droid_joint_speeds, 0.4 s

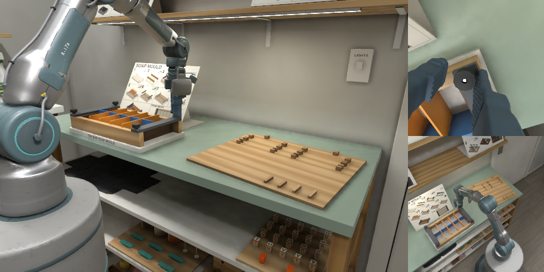R joints 11 29 92 0 59 -138, 594 -114 99, 0 0 -100, -81 -59 0, 38. Torso joints 104. Base. Camera -398 -600 359, 89 34 -30, 35 -94 1

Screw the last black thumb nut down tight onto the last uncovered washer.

[0.00, 0.01, -0.02, 0.01, 0.02, -0.17, 1.00, 0.000, 0.000, 0.000, 0.000]
